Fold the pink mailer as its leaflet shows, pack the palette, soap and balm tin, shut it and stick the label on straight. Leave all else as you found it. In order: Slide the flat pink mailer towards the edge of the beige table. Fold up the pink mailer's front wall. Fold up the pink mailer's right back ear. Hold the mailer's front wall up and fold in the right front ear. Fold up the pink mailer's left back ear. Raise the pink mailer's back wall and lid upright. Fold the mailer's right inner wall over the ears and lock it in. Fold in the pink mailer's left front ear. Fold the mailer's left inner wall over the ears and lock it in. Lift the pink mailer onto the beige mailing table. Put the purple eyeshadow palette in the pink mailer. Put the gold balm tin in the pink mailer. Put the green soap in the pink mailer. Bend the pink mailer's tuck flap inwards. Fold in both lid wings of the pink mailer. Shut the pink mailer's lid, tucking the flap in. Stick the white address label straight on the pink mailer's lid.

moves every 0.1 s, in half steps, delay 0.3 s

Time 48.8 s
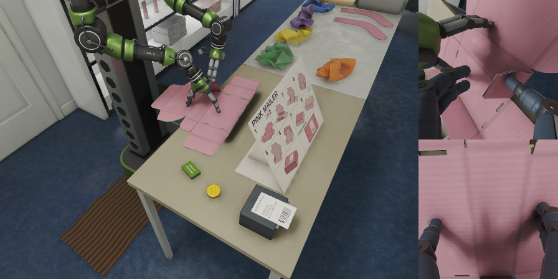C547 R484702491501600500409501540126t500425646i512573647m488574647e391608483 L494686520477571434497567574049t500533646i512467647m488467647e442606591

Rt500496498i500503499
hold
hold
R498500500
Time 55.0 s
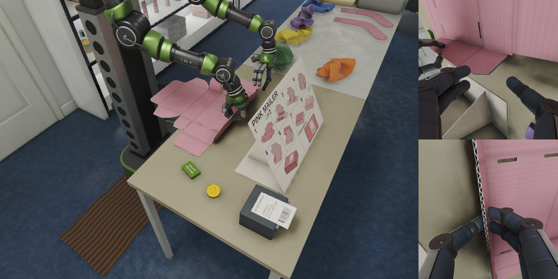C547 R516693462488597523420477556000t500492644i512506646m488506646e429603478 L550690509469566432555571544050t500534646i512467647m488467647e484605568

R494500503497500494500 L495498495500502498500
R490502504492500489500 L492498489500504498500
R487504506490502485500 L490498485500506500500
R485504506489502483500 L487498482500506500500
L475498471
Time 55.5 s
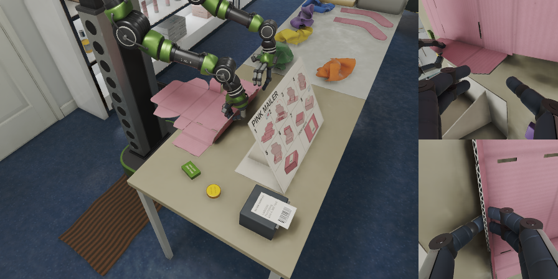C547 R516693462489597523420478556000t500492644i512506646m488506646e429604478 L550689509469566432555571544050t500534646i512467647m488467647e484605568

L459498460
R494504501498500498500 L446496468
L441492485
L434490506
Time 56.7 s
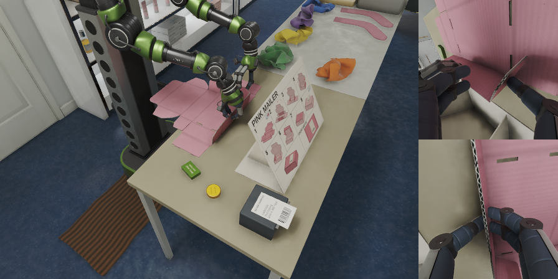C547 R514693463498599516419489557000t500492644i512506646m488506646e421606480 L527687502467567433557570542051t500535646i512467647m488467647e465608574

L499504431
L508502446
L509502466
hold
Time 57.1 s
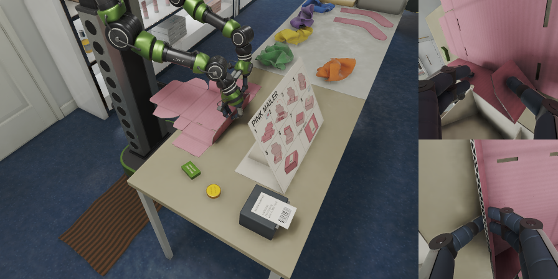C547 R514693463498599516419489557000t500492644i512506646m488506646e422606480 L520687492467567433557571542050t500534646i512467647m488467647e465608573

hold
hold
L500498500t500500499
hold
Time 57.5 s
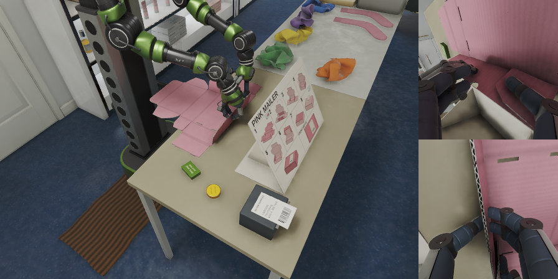C547 R514693462498599516419489557000t500492644i512506646m488506646e422606480 L522688485467566433557571542049t500533646i512467647m488467647e469607568

L502498500
hold
L502500500t500501500
Lt500501501
Lt500502501
hold
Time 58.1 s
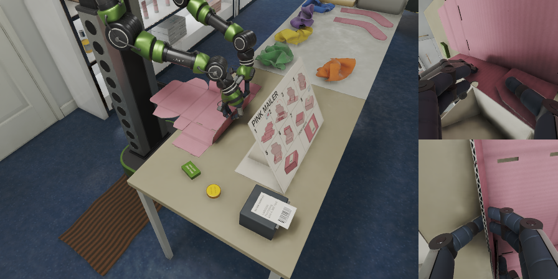C547 R514693462498599516419489557000t500492644i512506646m488506646e422606480 L522688485467566433557571542049t500533645i512467647m488467647e470607568

Lt500503501
L494498515
L487494545t500504501
L491494574
L509492588
L535494586500504500500
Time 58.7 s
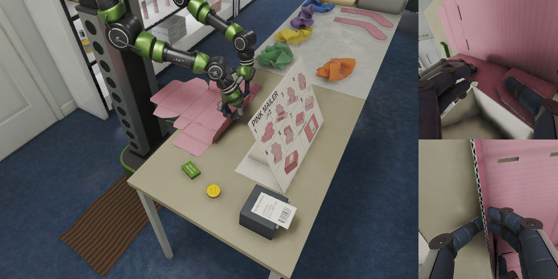C547 R514693462498599516419489557000t500492644i512506646m488506646e422606480 L522688485467566433557571542049t500533646i512467647m488467647e470607568

L556494576502514500500t500499499
L571494566506524499500
L580490558508532499500
R494494499498500498500 L584488556508536501500t500499500
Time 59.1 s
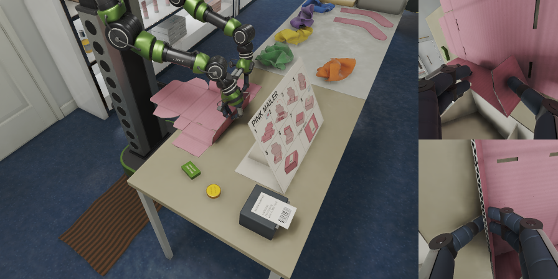C547 R514693463498599516419489557000t500492644i512506646m488506646e422606480 L523687498467566433557571542052t500536646i512467647m488467647e464608574

R488476500495498493500 L583488554508536501500
R486460502492498487500 L583486554508538501500
R485452506489498483500 L583486554508538499500
R485452508489500481500 L568488546508532499500
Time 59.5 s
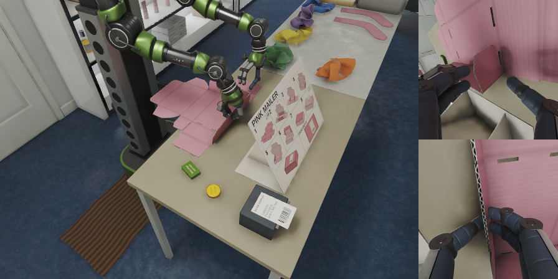C547 R514693462498599516419489557000t500492644i512506646m488506646e421606480 L536686509457568441563570534051t500535645i512467647m488467647e475607571

R483456511489500481500 L541492528
R483458511489500481500t500527483i500474485
R481458511489500481500
R479458511489500481500
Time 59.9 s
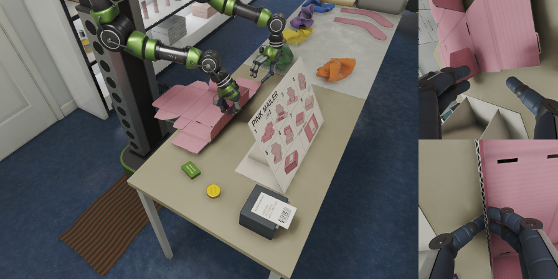C547 R512686463506599511418499557000t500492644i512506646m488506646e412608483 L550684518445570454569569523050t500534645i512467647m488467647e492602567

R478458514489500481500
R481466511490500485500 L486504504
L468514513
L449524522
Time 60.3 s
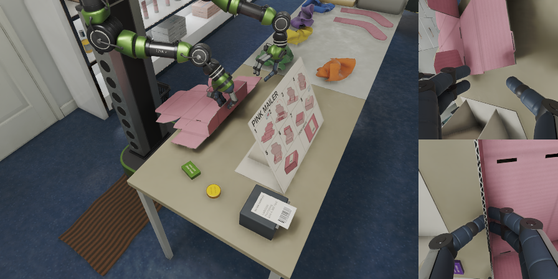C547 R510679465517598504419512557000t500492644i512506646m488506646e402609485 L552684520444571457570568521050t500534645i512467647m488467647e494601566

R498498500 L439528526
R502506498502500502500 L447526522
R507518493505500507500 L466520513
R513530490508500513500 L485516506
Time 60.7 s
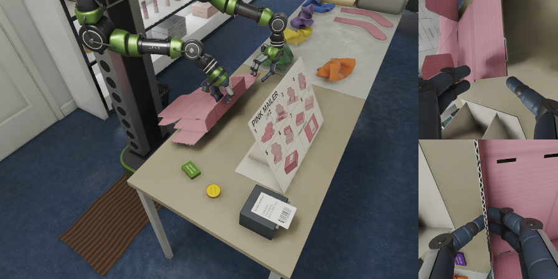C547 R508675466523597500420519556000t500492644i512506646m488506646e396609485 L547686522444571457570568522050t500534645i512467647m488467647e488603568

R516538487511500517500 L494514501
R519540489511500517500 L498514500
R517540489513500518500 L498514500
R513540490513500516500 L498512500
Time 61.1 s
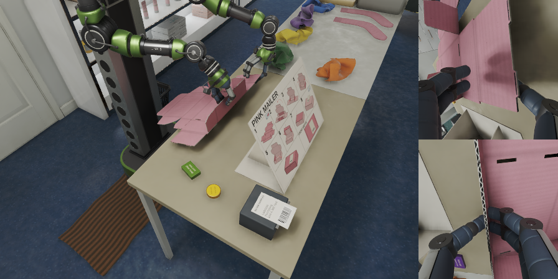C547 R509677465520598502419515557000t500492644i512506646m488506646e399609485 L541689524444571457570568521050t500534645i512467647m488467647e484605570

R511540490511500517500 L496512501
R507546493510500515500 L498508500
R505552495508500513500 L498506498
R504548497505500509500 L493486495500496500500
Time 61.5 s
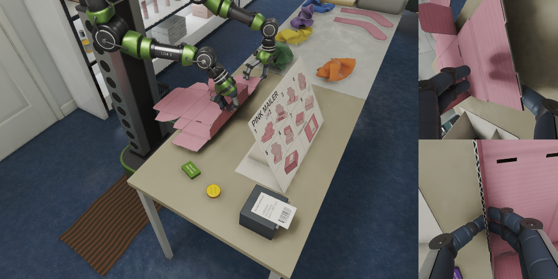C547 R512685463509599509418502557000t500492644i512506646m488506646e409608483 L541692524444571457570568521050t500534645i512467647m488467647e485604569

R502530498503500506500 L484456486500490500500
R498512498 L474430478500484500500
L465420467500482500500
L457422458500482500500
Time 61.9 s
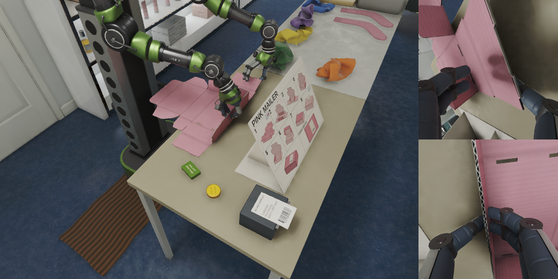C547 R513693463501599515418492557000t500492644i512506646m488506646e418607481 L541693524444571457570568522050t500534645i512467647m488467647e486604569

L452430451500482500500
L447440443500482500500t500498500
L444448438498482502500
L441458434498484502500
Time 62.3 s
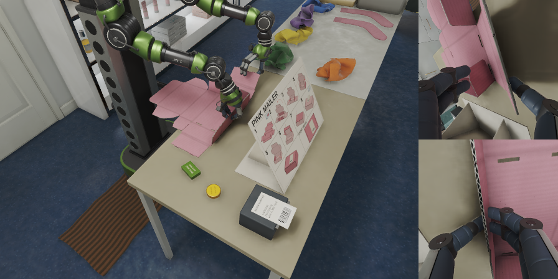C547 R514693462500599515418491557000t500492644i512506646m488506645e420606481 L536681519449571452568568529051t500535646i512467647m488467647e475607572

L441468434498488502500t500498500
L457476460t500497500
L493482507500500500500
L526484551498506500500
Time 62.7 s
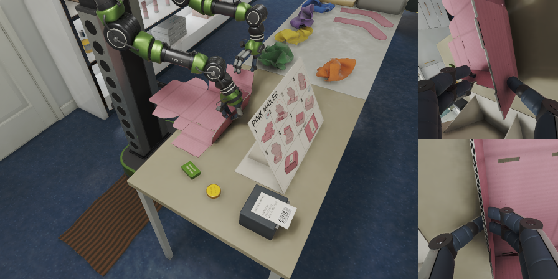C547 R514693462500599515418491557000t500492644i512506646m488506645e420606481 L526671508455571446564568536051t500535646i512467647m488467647e465608574

L544486576498510500500
L549484581500512500500
L549484581500512500500
L541486567502510500500t500500499
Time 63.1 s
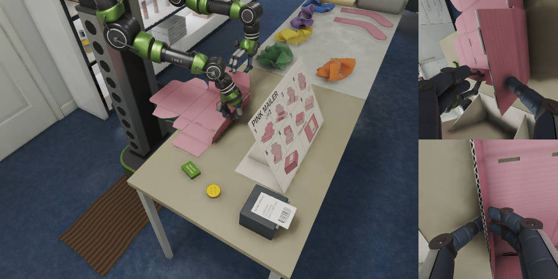C547 R514693462500599515418491557000t500492644i512506646m488506645e420606481 L524669507455571446563568537049t500533646i512467647m488467647e464608575

L525492541
Lt500501500
hold
hold
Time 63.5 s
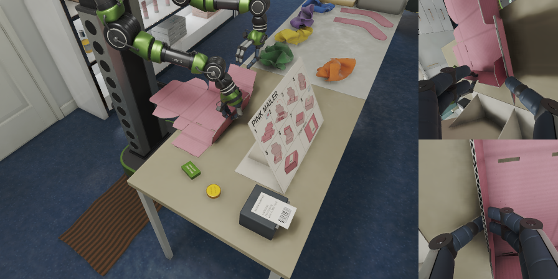C547 R514693462500599515418491557000t500492644i512506646m488506645e420606481 L533666521452571448566568532049t500533646i512467647m488467647e468608575

Lt500501500
Rt500527484i500474484
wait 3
R496508499503500504500t500514493i500486493m500488494 L478514473505482509500
R497506496505500507500t500500499i500499500m500499500 L455528446511464517500
R501504494508500511500t500499500i500501500m500501500 L433544419516446526500
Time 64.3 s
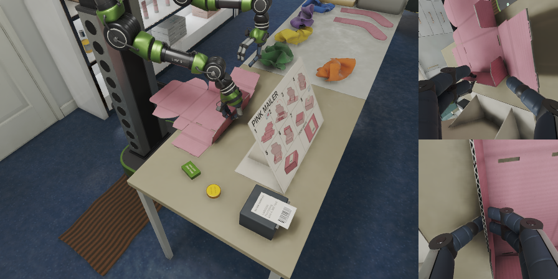C547 R514693462500599515418491557000t500492644i512506646m488506645e420606481 L534666523451571450566568532050t500534645i512467647m488467647e468608575

R501502492508500513500t500498500i500503500m500503500 L425550408519440529500
R501498492508498513500t500498500i500504500m500504500 L422552403519436531500
R503490493508498511500t500492500i500510500m500510500 L426554398519434529500
R507468493t500482501i500518501m500518501 L435558393518432528500
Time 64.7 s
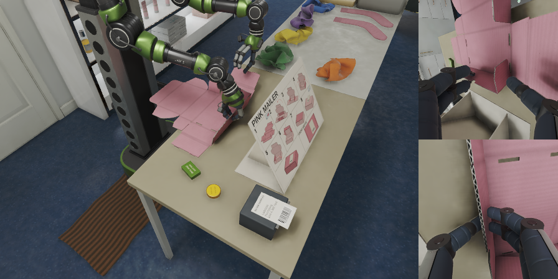C547 R514694462496598518419486557000t500489644i512507646m488507646e423606480 L527671514455570444550572548050t500534645i512467647m488467647e467608574

R509448493500500500500t500478501i500522501m500522501 L447562391518434526500
R511432492497500496500t500485501 L457558395518440524500
R505430493497504494500 L468552410515448520500
R477442495506520499500m500504500 L479542441510466513500
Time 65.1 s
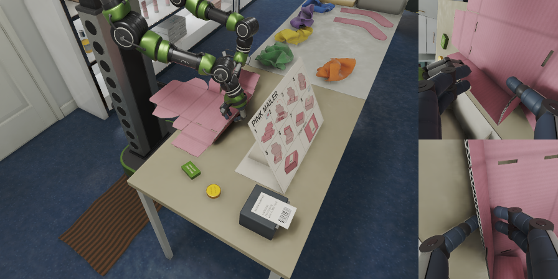C547 R515691460490597522419479555025t500477645i512520647m488520646e427604478 L515681496466570437515570569050t500534645i512467647m488467647e466608573

R441460499515540504500t500499500 L489536471
R413480501524556508500 L497532492500494502500
R399496501526564510500 L498532500
R397510502528566512500 L498532502
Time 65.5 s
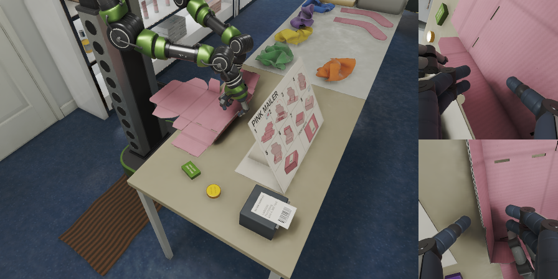C547 R514680459493597523423480560049t500467646i512532647m488532647e424605479 L510690482476572435488564575050t500534645i512467647m488467647e471607565

R397518502528568512500 L500530502
R399520501528568514500 L500522500
R401522501528568514500
R401522501528568514500
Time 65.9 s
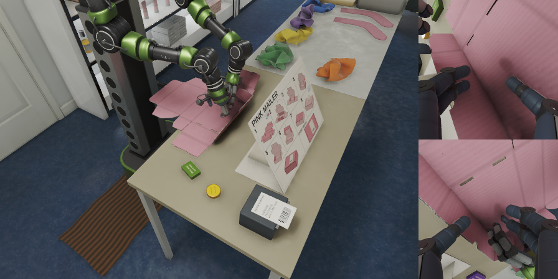C547 R498680460500592539450466580049t500466646i512532647m488533647e411608481 L510695481477572434486565575050t500534645i512467647m488467647e473606563

R401524501526568514500 Lt500505501
R401524503526568514500
R399526503524568514500 Lt500506502
R400528505524570512500 Lt500507502
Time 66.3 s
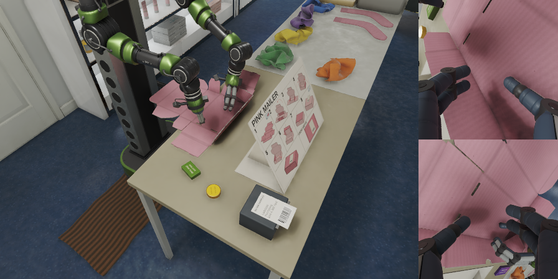C547 R481683460512585552488449585049t500466646i512532647m488533647e400609485 L510697482477572435486564575046t500530644i512467647m488467647e474606561

R400530507524568510500 Lt500508502
R405534513520564509500 Lt500509502
R417534515515556506500
R445526513507538503500 Lt500510502
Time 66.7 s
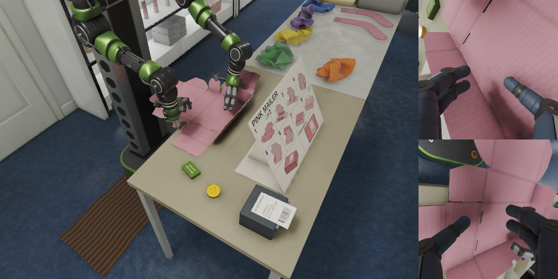C547 R463688461530577556529436571049t500466646i512532647m488533647e388607494 L510697481477572435486564576047t500531645i512467647m488467647e474606561

R473512506
Lt500510502
Lt500511502
hold
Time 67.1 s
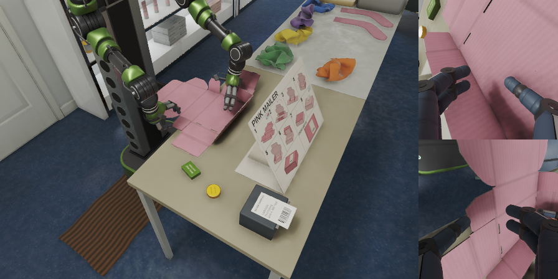C547 R452693463543574551548433557049t500466646i512532647m488533647e383606502 L510696481477572435486564576048t500532645i512467647m488467647e474606561

Lt500511501
R500500500 L498508500t500512501
hold
R502500500 Lt500513501
hold
R502500500 Lt500513501
hold
Lt500514501
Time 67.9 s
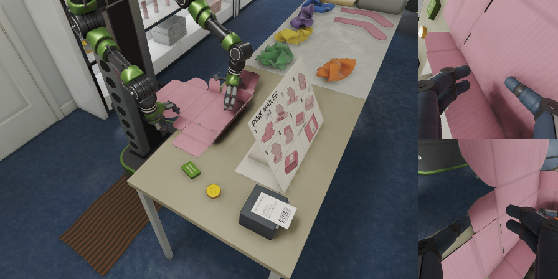C547 R452693463543574551548433557049t500466646i512532647m488533647e383606503 L510696481477572435486564576048t500532645i512467647m488467647e474606561

hold
R498514500
R498538498 L498512500t500515501
R498556500 L498514502
R503558504
R511544519500498500500 Lt500516501
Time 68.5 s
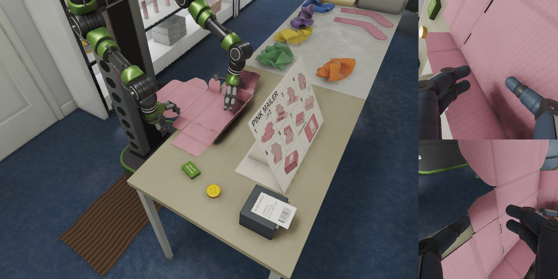C547 R452693462543574551548433557049t500466646i512532647m488533647e384606502 L510696481477572435486564575049t500533645i512467647m488467647e474606561

R526520536
R529492544 Lt500517501
R526464534
R518444522 Lt500518501
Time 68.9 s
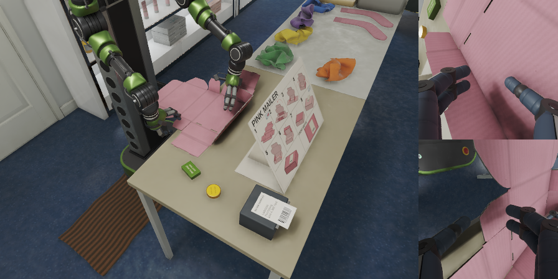C547 R452702463543574552547433557049t500466646i512532647m488533647e386607499 L510696481477572435486564576048t500532645i512467647m488467647e474606561

R516432514 Lt500519502
R519434521
R527442532 Lt500519502
R533456545 Lt500519501
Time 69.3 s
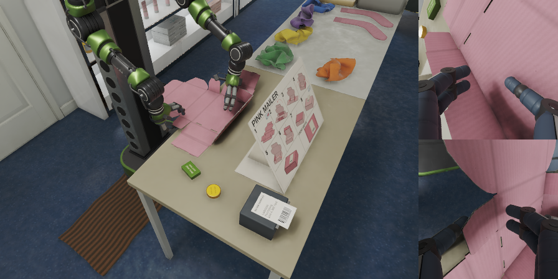C547 R457697469542575552547433558050t500465646i512532647m488533647e381606500 L510696481477572435486564576048t500532645i512467647m488467647e474606561

R539472555 Lt500520501
R539490559
R540506561
R537522557t500502500
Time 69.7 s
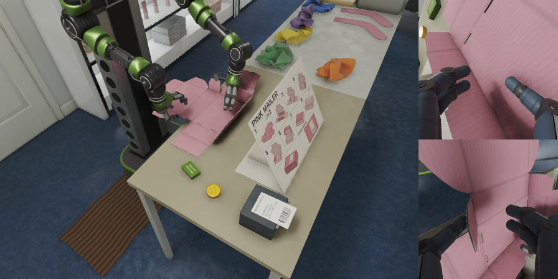C547 R460688474542575551547433558051t500465646i512532647m488533647e378605499 L510696481477572435486564575049t500533645i512467647m488467647e474606561

R532538552 Lt500521501
R526540538t500502499
R518534524
R510520513 Lt500522501
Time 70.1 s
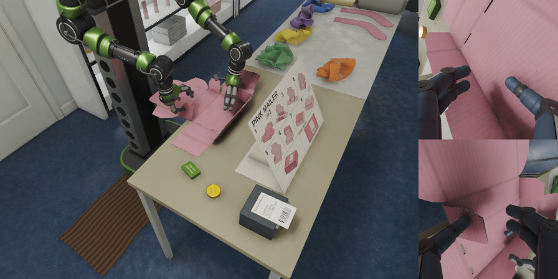C547 R467688484542575551547433558050t500465646i512532647m488533647e376605494 L510696481477572435486564576049t500533645i512467647m488467647e474606561

hold
R502504502
R500502500t500499501 L498514502
Lt500522501
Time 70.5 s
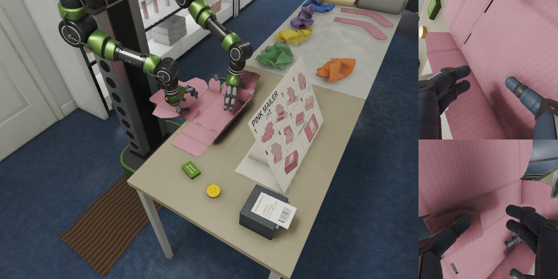C547 R470694489542574552547433558048t500467645i512532647m488533647e379606490 L510696481477572435486564576049t500533645i512467647m488467647e474606561

Rt500498501 Lt500523501
hold
R495492493t500505500i500494500m500495500
R481468469
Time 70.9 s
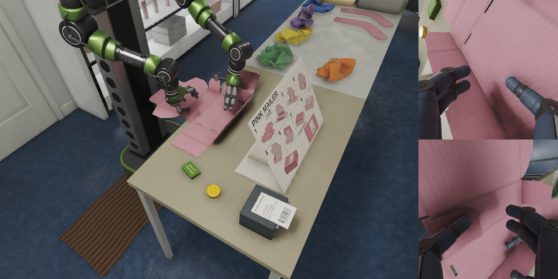C547 R470694489542574552547433557048t500467645i512532647m488533647e379606490 L510696481477572435486564575049t500533645i512467647m488467647e474606561

R470450452496500499500t500505500m500495500
R473458454484500490500t500505500i500494500m500495500 Lt500523500
R480480473473498484500t500505500i500494500m500495500
R488498486464498479500t500505500i500494500m500495500
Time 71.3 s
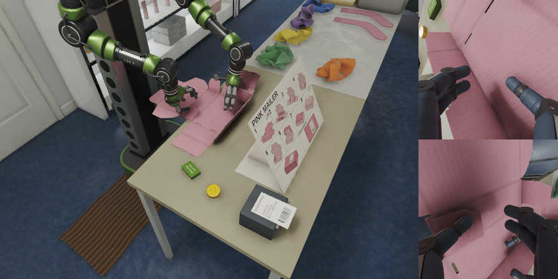C547 R469693488542574552547433558042t500471645i512529647m488530647e378606491 L510696481477572435486564575049t500533646i512467647m488467647e474606561

R492504489462498478500t500505500i500494500m500495500 Lt500523500
R494506489460498478500t500505500i500494500m500495500
R494508489460498476500t500505500i500494500m500495500
R495510491460496476500t500505500i500494500m500495500
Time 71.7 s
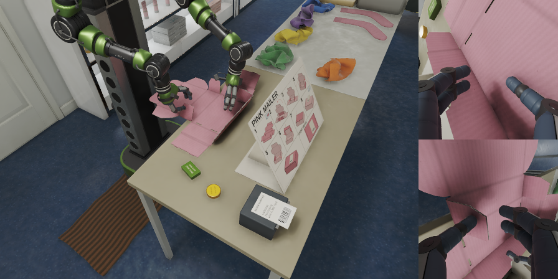C547 R465688481549577541541439568029t500477645i512522647m488523647e368603494 L510696481477572434486564575050t500534646i512467647m488467647e474606561

R493510491462496476500t500505500i500494500m500495500 Lt500523500
R495510491462496478500t500505500i500494500m500495500
R492510489462498478500t500505500i500494500m500495500
R494510489462498478500t500505500i500494500m500495500
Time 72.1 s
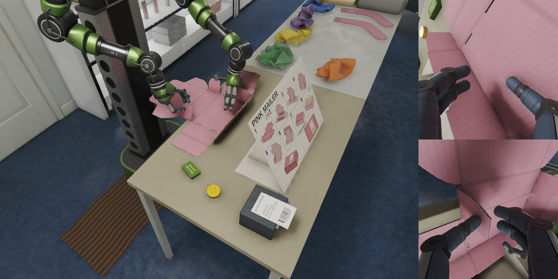C547 R464689479557578525533450580018t500482645i512516647m488518647e361600491 L510696481477572434486564575050t500534646i512467647m488467647e474606561

R494510489462498476500t500505500i500494500m500495500
R494512489462498476500t500501500m500495500
R494512489460498476500t500499500i500498499m500495500
R496512488460498476500m500495500
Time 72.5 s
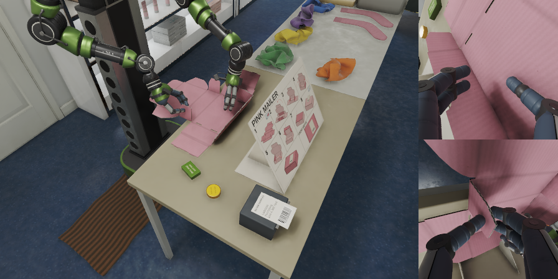C547 R463691477567574510526465590006t500488645i512509647m488513647e357599482 L510696481477572434486564575050t500534646i512467647m488467647e474606561

R498510490464498479500t500509497i500490496m500494498
R501506494477498485500t500521489i500480491m500486492
Rt500530481i500471484m500480487
R501502496496500499500t500529480i500469482m500480487
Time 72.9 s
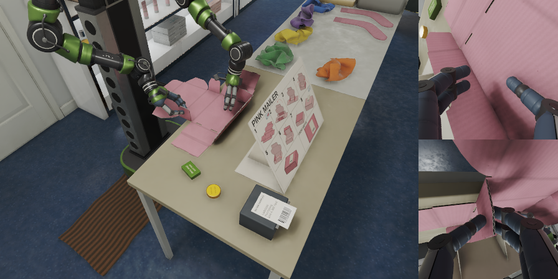C547 R461693475578562493520485597002t500489645i512509648m488506647e363600467 L510696481477572434486564575050t500534646i512467647m488467647e474606561

Rt500528482m500480488
Rt500527483
hold
hold
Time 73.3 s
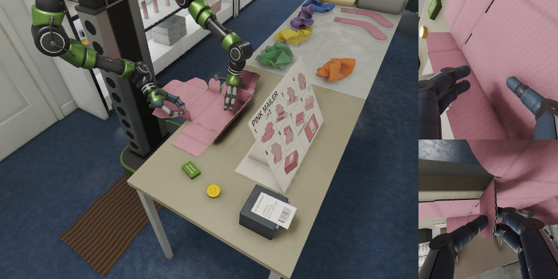C547 R462693474581558490518491598000t500493644i512509648m488504645e366600465 L510696481477572434486564575050t500534646i512467647m488467647e474606561

R509496493508502515500
R516490487519502529500
R524484482525500543500
R529482479527498546500
R533484479525498547500
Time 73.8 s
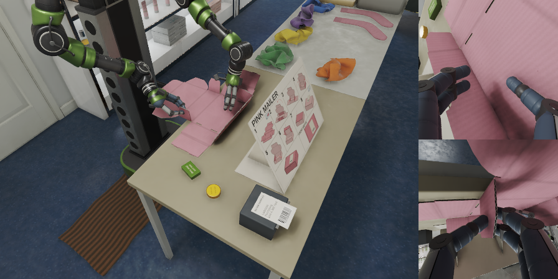C547 R462693474579561491519490598000t500493643i512509648m488504645e365600466 L510696481477572434486564575050t500534646i512467647m488467647e474606561

R537486478525496547500
R537490478525496547500
R539494480527494546500
R539498480527494546500t500526484i500468482
